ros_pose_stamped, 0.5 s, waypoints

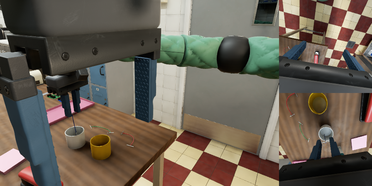R 977 3 945, 0 0 -100, -13 99 0, 25. L 611 194 1109, 0 0 -100, 0 100 0, 110. Camera 495 298 1210, 56 -74 -37, -80 -60 -1
right_pose: {position: {x: 0.9767, y: 0.0029, z: 0.9452}, orientation: {x: -0.064, y: 0.998, z: 0.001, w: 0.001}}
right_gripper: {position: 0.0245}
left_pose: {position: {x: 0.6115, y: 0.1944, z: 1.1087}, orientation: {x: 0.000, y: -1.000, z: 0.000, w: 0.001}}
left_gripper: {position: 0.1100}

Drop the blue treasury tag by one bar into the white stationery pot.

right_pose: {position: {x: 0.9806, y: 0.0036, z: 0.8926}, orientation: {x: -0.064, y: 0.998, z: 0.000, w: 0.001}}
right_gripper: {position: 0.0229}
left_pose: {position: {x: 0.6115, y: 0.1943, z: 1.1087}, orientation: {x: 0.000, y: -1.000, z: -0.001, w: 0.001}}
